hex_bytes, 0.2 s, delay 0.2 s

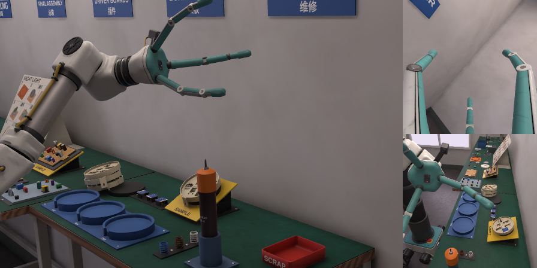R 38 105 1142, 89 -20 -42, -45 -20 -87, 175, tips 0 -96 200, 83 48 200, -83 48 200. Camera 1344, -1 23 97, 100 6 0

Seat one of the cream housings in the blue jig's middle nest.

A6770F72E87BBEE3DF000800800800800800800800800800
